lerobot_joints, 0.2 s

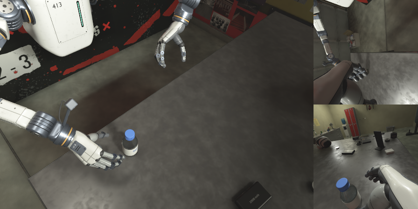R joints 57 57 -68 89 -96 27 -132, 561 -160 119, 11 73 -68, 99 -16 -1, 85, tips 15 -3 124, 21 97 126, 4 97 125, -12 97 122, -27 97 106. L joints 98 62 -87 94 120 -73 -111, 482 193 239, 61 -14 -78, 55 78 29, 61, tips 16 -9 124, 21 -85 126, 4 -84 125, -12 -84 122, -27 -86 109. Torso joints 736. Camera 853 -321 757, -40 48 -78, 70 71 8
{"right_j1.pos": 56.7, "right_j2.pos": 57.3, "right_j3.pos": -67.7, "right_j4.pos": 88.7, "right_j5.pos": -95.8, "right_j6.pos": 27.1, "right_j7.pos": -132.0, "right_grip.pos": 89, "right_thumb_x.pos": 14.7, "right_thumb_y.pos": -3.5, "right_thumb_z.pos": 124.3, "right_index_x.pos": 21.2, "right_index_y.pos": 96.9, "right_index_z.pos": 125.5, "right_middle_x.pos": 3.9, "right_middle_y.pos": 97.1, "right_middle_z.pos": 125.5, "right_ring_x.pos": -12.1, "right_ring_y.pos": 97.3, "right_ring_z.pos": 121.8, "right_little_x.pos": -27.3, "right_little_y.pos": 96.5, "right_little_z.pos": 106.3, "left_j1.pos": 98.4, "left_j2.pos": 61.9, "left_j3.pos": -86.8, "left_j4.pos": 93.7, "left_j5.pos": 120.2, "left_j6.pos": -72.8, "left_j7.pos": -111.3, "left_grip.pos": 63, "left_thumb_x.pos": 15.6, "left_thumb_y.pos": -8.8, "left_thumb_z.pos": 124.2, "left_index_x.pos": 20.9, "left_index_y.pos": -84.7, "left_index_z.pos": 125.6, "left_middle_x.pos": 3.8, "left_middle_y.pos": -84.5, "left_middle_z.pos": 125.1, "left_ring_x.pos": -12.4, "left_ring_y.pos": -84.3, "left_ring_z.pos": 121.9, "left_little_x.pos": -27.5, "left_little_y.pos": -86.4, "left_little_z.pos": 109.0, "t1.pos": 736.4}

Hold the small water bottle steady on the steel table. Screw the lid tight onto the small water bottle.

{"right_j1.pos": 57.4, "right_j2.pos": 60.5, "right_j3.pos": -65.7, "right_j4.pos": 89.2, "right_j5.pos": -89.7, "right_j6.pos": 29.7, "right_j7.pos": -137.2, "right_grip.pos": 90, "right_thumb_x.pos": 14.8, "right_thumb_y.pos": -3.8, "right_thumb_z.pos": 124.1, "right_index_x.pos": 21.2, "right_index_y.pos": 97.0, "right_index_z.pos": 125.5, "right_middle_x.pos": 4.0, "right_middle_y.pos": 97.8, "right_middle_z.pos": 125.7, "right_ring_x.pos": -12.5, "right_ring_y.pos": 97.2, "right_ring_z.pos": 121.8, "right_little_x.pos": -27.9, "right_little_y.pos": 97.1, "right_little_z.pos": 106.2, "left_j1.pos": 98.4, "left_j2.pos": 61.9, "left_j3.pos": -86.8, "left_j4.pos": 93.7, "left_j5.pos": 120.2, "left_j6.pos": -72.8, "left_j7.pos": -111.3, "left_grip.pos": 63, "left_thumb_x.pos": 15.9, "left_thumb_y.pos": -9.1, "left_thumb_z.pos": 124.3, "left_index_x.pos": 21.0, "left_index_y.pos": -84.6, "left_index_z.pos": 125.6, "left_middle_x.pos": 3.8, "left_middle_y.pos": -84.4, "left_middle_z.pos": 125.1, "left_ring_x.pos": -12.4, "left_ring_y.pos": -84.5, "left_ring_z.pos": 121.9, "left_little_x.pos": -27.5, "left_little_y.pos": -86.6, "left_little_z.pos": 109.0, "t1.pos": 736.4}
